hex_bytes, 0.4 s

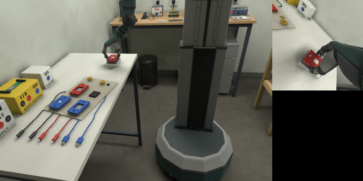R -168 440 1075, 0 100 -1, -99 0 17, 46, tips 15 15 124, 21 77 125, 4 77 125. Base. Camera 1334, -4 53 85, 100 7 0

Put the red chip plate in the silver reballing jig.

7FE7FE86A800800800AB2800800800800800800800800800800800800
